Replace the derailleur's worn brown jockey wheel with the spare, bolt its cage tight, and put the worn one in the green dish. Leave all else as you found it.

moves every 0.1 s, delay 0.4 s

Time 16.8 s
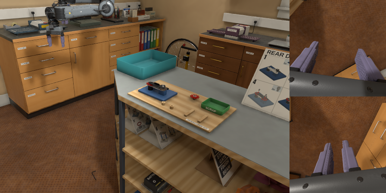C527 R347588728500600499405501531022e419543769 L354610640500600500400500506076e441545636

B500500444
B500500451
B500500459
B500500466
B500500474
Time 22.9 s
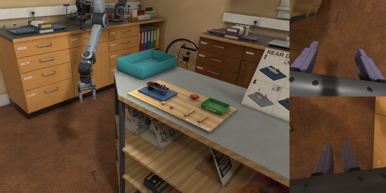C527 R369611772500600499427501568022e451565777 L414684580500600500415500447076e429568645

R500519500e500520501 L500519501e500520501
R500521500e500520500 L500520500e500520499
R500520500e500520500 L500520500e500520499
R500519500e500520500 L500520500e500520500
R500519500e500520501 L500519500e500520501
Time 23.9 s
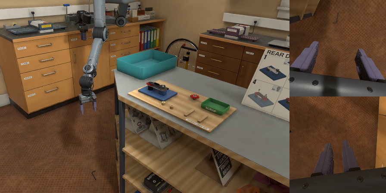C527 R369633772500600499427501568022e451587778 L414706580500600500415500447076e429590645

R500519500e500520501 L500519500e500520501
R500521500e500520499 L500521500e500520499
R500521500e500520499 L500521500e500520499
R500519500e500520501 L500519500e500520500
R500518500e500520501 L500518500e500520501
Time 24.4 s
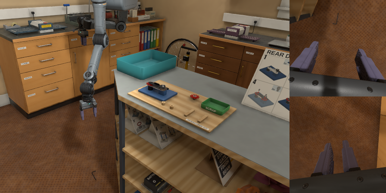C527 R369645772500600499427501568022e451598778 L414717580500600500415500447076e429601645

R500520500e500520500 L500520500e500520500
R500521500e500521499 L500521500e500520499
R500520500e500520500 L500519500e500520500
R500519500e500520500 L500519500e500520500
R500519500e500520500 L500520500e500520500
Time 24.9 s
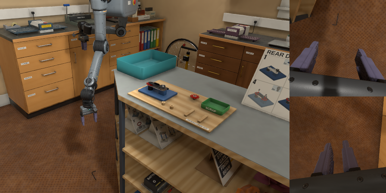C527 R369655772500600499427500568022e451607778 L414727580500600500415500447076e429610645

R500520500e500520501 L500520500e500520500
R501521500e500520500 L500520500e500520500
R500519500e500520501 L500519500e500520500
R500520500e500520500 L500520500e500520500
R500520500e500520500 L500520500e500520500
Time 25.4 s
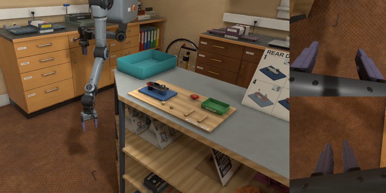C527 R369666772500600499427501568022e451618777 L414738580500600500415500447076e429621645

R500520500e500520500 L500520500e500520500
R500519500e500520500 L500520500e500520500
R500519500e500520500 L500519500e500520501
R500518500e500520502 L500517500e500520502
R500515500e499519505 L500515500e501520505
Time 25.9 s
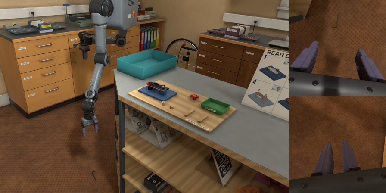C527 R369677772500600499427501568022e451629778 L414749580500600500415500447076e429632645

R500511501e499515504 L500512501e501516504
R500507501e500509501 L500508500e500509501
R500504499e500504499 L500505500e500504499
hold
hold
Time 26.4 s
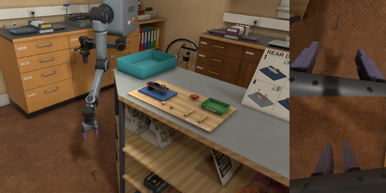C527 R369686772500600499427500568022e451640779 L415759580500600500415500447076e429643646

R500501500
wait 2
R500501500
R500503500 L500503500
R500506500e500507500 L500507500e499507500
R500511500e499512502 L500510499e500513501
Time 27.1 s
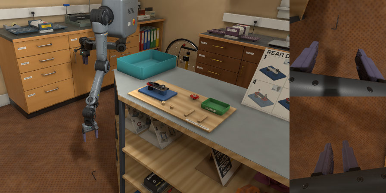C527 R369688772500600499427501568022e451643779 L415760580500600500415500447076e429646647

R500514501e499515502 L500513500e500516502
R500517501e500517500 L500517501e500518500
R500521500e500520498 L500522501e500520498
R500524499e501521496 L500524499e500520496
R500524499e501521496 L500524499e499520496
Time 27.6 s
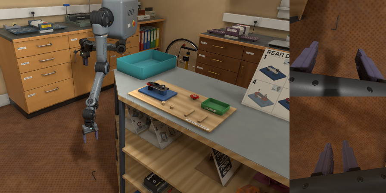C527 R369692772500600499427501568022e451646779 L414764579500600500415500447076e429649647

R500523500e500520498 L500522499e499520497
R500521501e500520500 L500520500e500520499
R500520501e500520500 L500520501e500520500
R500518500e500520501 L500519501e500520501
R500519500e500520501 L500519500e500520501
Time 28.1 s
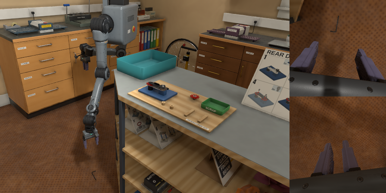C527 R369704772500600499427501568022e451656777 L415776580500600500415500447076e429659645

R500521500e500520500 L500521500e500520500
R500520500e500520500 L500520500e500520500
R500520500e500520499 L500520500e500520499
R500520500e500520500 L500520500e500520499
R500520500e500520501 L500519500e500520500
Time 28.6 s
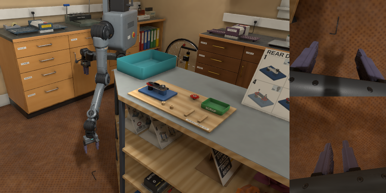C527 R369715772500600499427501568022e451667778 L414787580500600500415500447076e429670645

R500519500e500520501 L500519500e500520501
R500520500e500520500 L500521500e500520500
R500520500e500520500 L500520500e500520500
R500519500e500520500 L500518500e500520501
R500520500e500520499 L500520500e500520500
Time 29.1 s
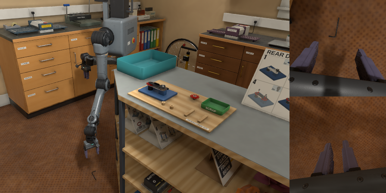C527 R369727772500600499427501568022e451681777 L414800580500600500415500447076e429684645

R500520500e500520500 L500520500e500520499
R500520500e500520500 L500520500e500520499
R500519500e500520501 L500519500e500520500
R500520500e500520500 L500520500e500520500
R500520500e500520500 L500520500e500520500
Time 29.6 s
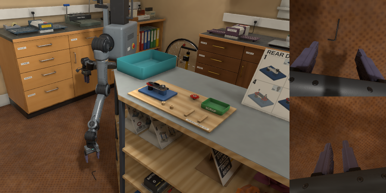C527 R369737772500600499427501568022e451690777 L414810580500600500415500447076e429693645

R500519500e500520501 L500519500e500520501
R500520500e500520501 L500519500e500520500
R500520500e500520500 L500520501e500520500
R500520500e501520499 L500521500e500520499
R500520500e500520500 L500520500e500520499
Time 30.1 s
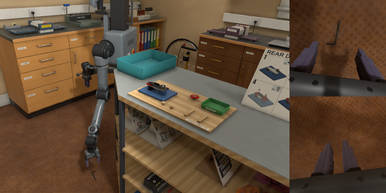C527 R369748772500600499427501568022e451701777 L414821580500600500415500447076e429704645

R500519500e500520501 L500519500e500520500
R500518500e500520501 L500518500e500520501
R500516500e500519503 L500516500e500520503
R500513500e499517505 L500513500e501518505
R500509501e499511503 L500509500e501512503
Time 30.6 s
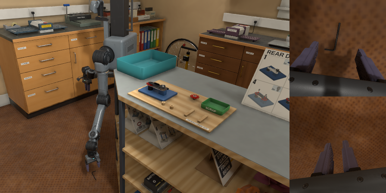C527 R369759772500600499427501568022e451712777 L414832580500600500415500447076e429715645

R500504500e500505500 L500504500e500505500
Re500501499
hold
hold
hold
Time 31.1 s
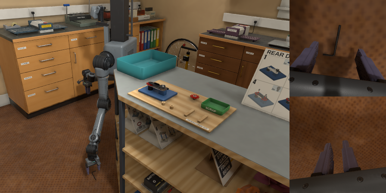C527 R369766772500600500427500568022e451721779 L414839580500600500415500447076e429725647

hold
L499509502500500500460
L498517504500500500460
L498520505500500500460
L498520505
L498519503500500500460
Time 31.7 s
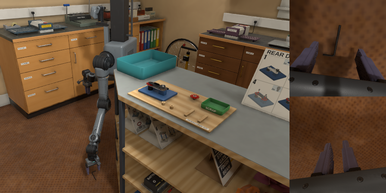C527 R369766772500600499427501568022e451721779 L414839580500600500415500447076e429725647

L500517501500499500460
L500513500
L500508500500500500500
L500504500
hold
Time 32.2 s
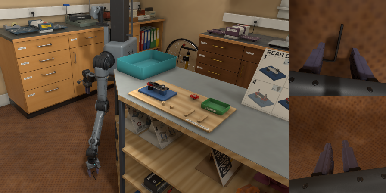C527 R369766772500600499427501568022e451721779 L413849582500600500415500447045e427724638

hold
L500500501500500500480
hold
L500501500
hold
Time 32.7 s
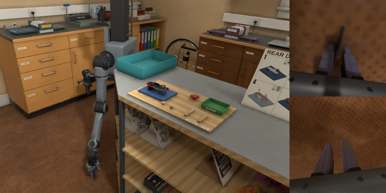C527 R369766772500600499427501568022e451721779 L414853582500600500415500447020e426724632

hold
hold
L500500500
R500497500e500497500 L500498500e497497499
R500493500e500493500 L500494500e497493499
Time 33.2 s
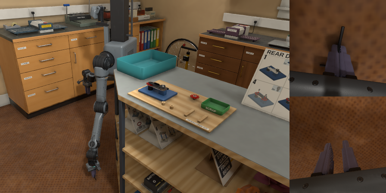C527 R369766772500600499427501568022e451721779 L414853582500600500415500447004e426724632

R499490500e500490499 L499490499e499489499
R500488500e500487499 L500487500e500487499
R500485500e500484499 L500484500e500484499
R500482500e500481499 L501482500e500481499
R500479500e500480501 L500479500e501480502
R500476500e500479503 L500476500e502481506
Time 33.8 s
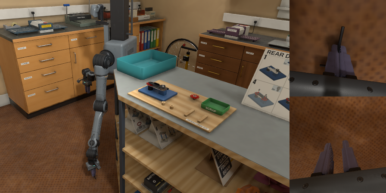C527 R369762772500600499427501568022e451717779 L413849582500600500415500447004e425719632

R500475500e499479504 L500475501e502481508
R500477501e499479502 L500477501e501480505
R500480501e500480500 L500480500e500480500
R500481500e500480499 L500481499e499480498
R500481499e500480499 L500480499e499480498
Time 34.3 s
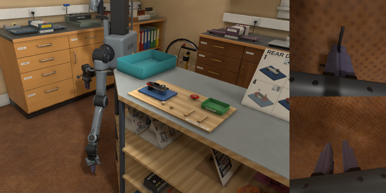C527 R369751772500600499427501568022e451708780 L414838582500600500415500447004e426711634

R500479499e500479501 L500478500e500480501
R500480500e500480500 L500480500e500479500
R500480501e500480500 L500480501e500480500
R500481500e500480499 L500480500e500480499
R500479500e500480500 L500480500e500480500
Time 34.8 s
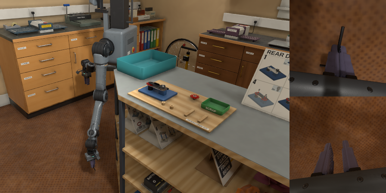C527 R369740772500600499427501568022e451697780 L414826582500600500415500447004e426700635

R500480500e500480500 L500480499e500480499
R500479500e500480501 L500479500e501480501
R500479500e500480500 L500479500e501480501
R500480500e500480500 L500480500e500480499
R500481500e500480499 L500481500e499480498
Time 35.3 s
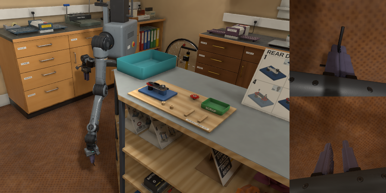C527 R369728772500600499427501568022e451686780 L413815582500600500415500447004e426689635

R500481500e500480499 L500481500e499480498
R500480500e500480500 L500479500e500480501
R500479500e500480500 L500479500e500480501
R500480500e500480500 L500481501e500480499
R500481500e500480500 L500481500e500480498
